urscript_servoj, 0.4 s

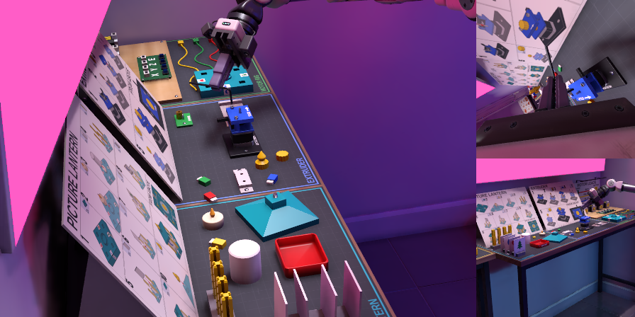R joints 71 77 -85 109 109 -51 52, 773 24 131, 35 74 -58, -24 -53 -82, 3. Torso joints 589. Camera 614 1486 763, 8 -87 -48, -100 -5 -7
servoj([1.2455, 1.3516, -1.4888, 1.8971, 1.9100, -0.8960, 0.9070])
rq_move(248)
set_torso([0.589])

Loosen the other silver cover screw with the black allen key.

servoj([1.2054, 1.6461, -1.5938, 2.1310, 1.4706, -0.7440, 1.7543])
rq_move(255)
